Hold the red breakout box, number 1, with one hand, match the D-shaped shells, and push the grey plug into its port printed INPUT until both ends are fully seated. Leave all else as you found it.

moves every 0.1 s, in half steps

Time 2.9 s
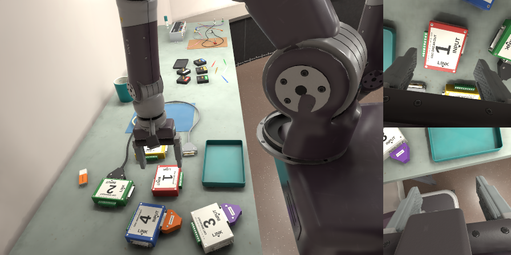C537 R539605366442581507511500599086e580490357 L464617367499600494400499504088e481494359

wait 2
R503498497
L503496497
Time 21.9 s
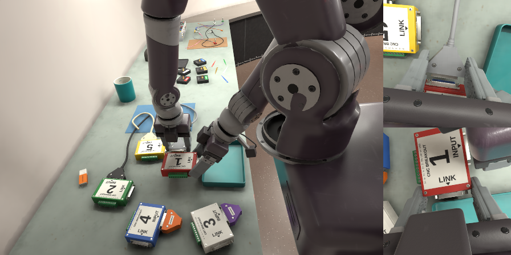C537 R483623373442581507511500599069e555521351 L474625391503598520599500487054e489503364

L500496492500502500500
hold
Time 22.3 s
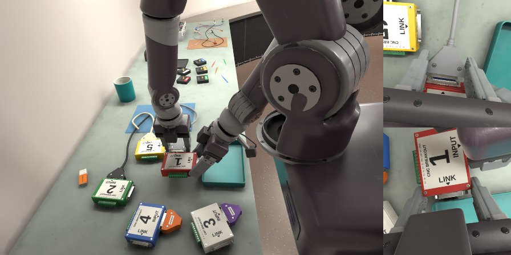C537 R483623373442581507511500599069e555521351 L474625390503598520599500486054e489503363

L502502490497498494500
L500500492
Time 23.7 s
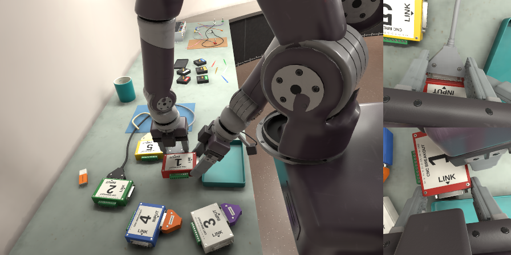C537 R484623373441580502505501600070e555521353 L472625387504598521600498492054e488503361

L508500482497512500500
L505498482496496501500
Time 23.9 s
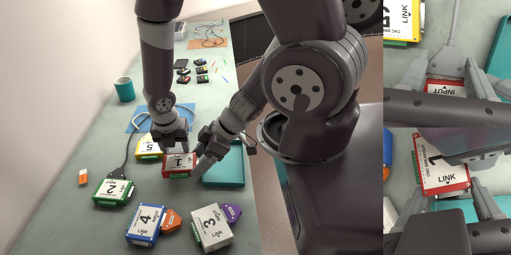C537 R484623373441580502506501600070e555521353 L472625387504598522600498490054e488504360

L501498480494484500500
L501498483494480500500
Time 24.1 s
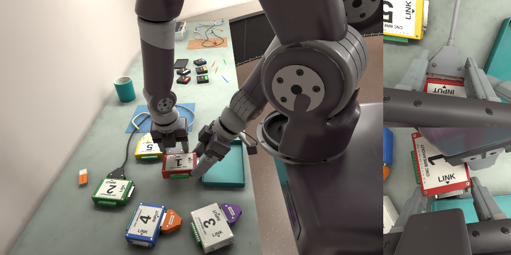C537 R484623373441581502505501600070e555521353 L472625386503598521600497497054e488503360

L502500485494486500500
R501498518 L506498483494500500500
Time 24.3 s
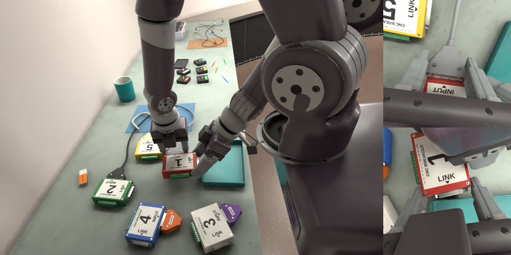C537 R484623373441581502505501600070e555521353 L472625386502598521600498500054e488503360

L508498482497510500500
R501498518 L511498482497514500500
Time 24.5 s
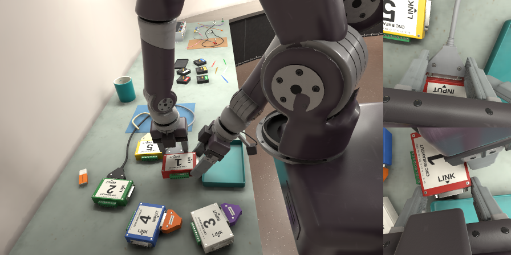C537 R484623373441581503506501600070e555521353 L472625387503598522600498497054e488503360

L509500481494514500500
L508500482494502500500
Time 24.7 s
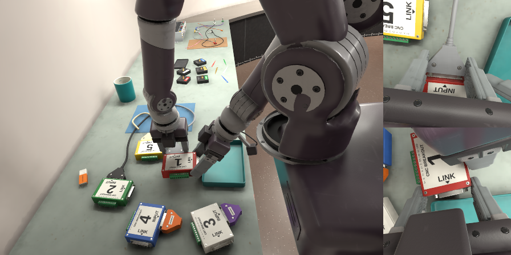C537 R484623373441581503507501600070e555521353 L472625386503598521600498494054e488503360

L505500482494492500500
hold
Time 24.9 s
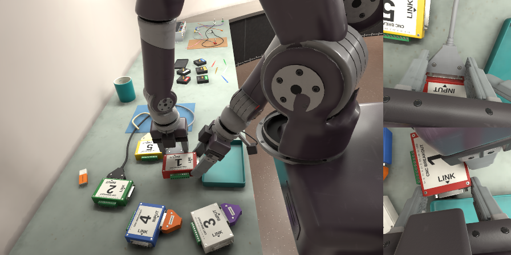C537 R484623373441581502505501600070e555521353 L472625386502598521600498497054e488503360

L508500485496502498500
R500496511 L509500492496508498500
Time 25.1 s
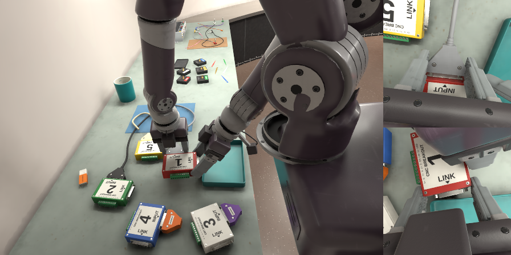C537 R484623373441581503506501600070e555521353 L472625386503598521600498496054e488503360

R498496504 L511500498496514498500
R497496500 L510500499497512500500
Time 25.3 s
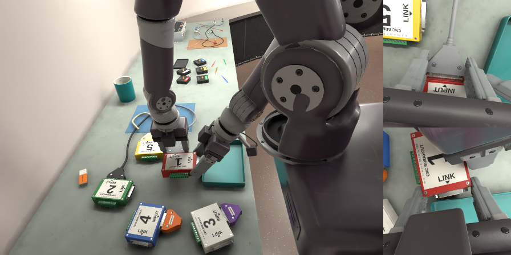C537 R484623373441581505510501600070e555521352 L472625387504598520600497492054e487503361

R497496497 L510500499497508500500
hold
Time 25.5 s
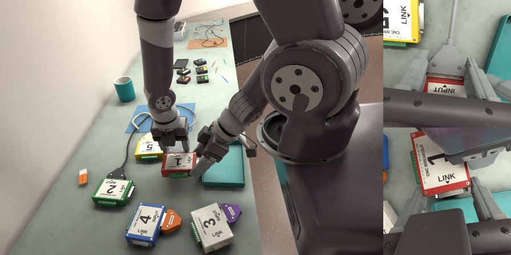C537 R484623373442581507512500599070e555521351 L473625387505598519599497489054e487503362

L509498498500502500500
hold
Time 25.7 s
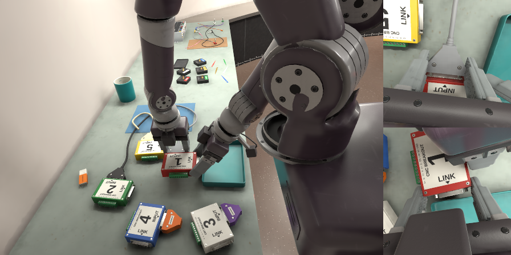C537 R484623373442581507512500599070e555521351 L473625387504598519599498489054e487503362

R499496496
hold
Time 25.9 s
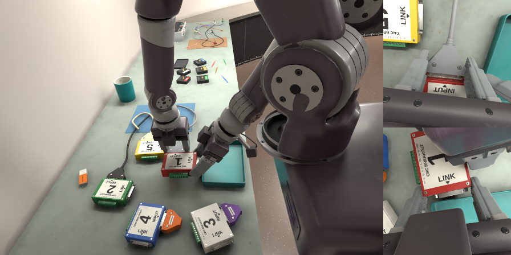C537 R484623373442581507512500599070e555521351 L473625387504598519599498488054e487503362

hold
L506500497500500500510
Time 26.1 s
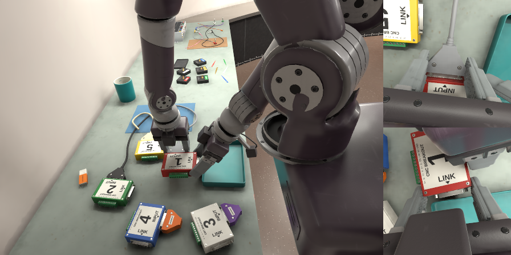C537 R484623373442581507512500599070e555521351 L473625387504598519599498488054e487503362

hold
L506498497
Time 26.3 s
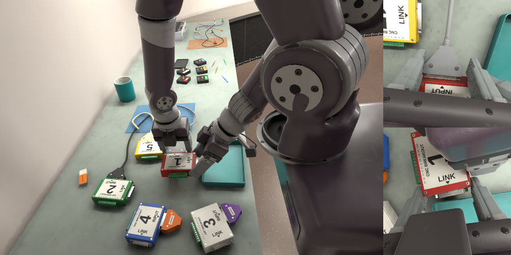C537 R483623373442581507511500599070e555521351 L473626387505598519599498488064e487503362

hold
hold
L501490499
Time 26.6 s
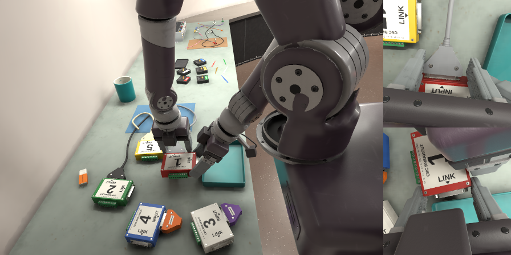C537 R483623373442581507511500599070e555521351 L473625387505598519599498488064e487503362

L501480499
L497468500
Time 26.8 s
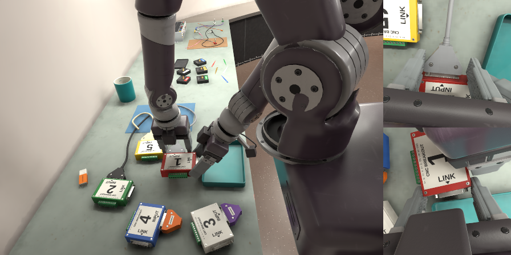C537 R483623373442581507511500599070e555521351 L473623387505598519599498489064e488501362

L494456503
L487446507
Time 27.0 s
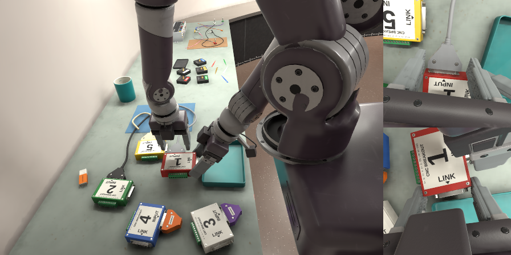C537 R483623373442581507511500599070e555521351 L472619388504598519599498489064e488497361

R499496499501502501500 L480440510
R492498494501504501500 L475438512
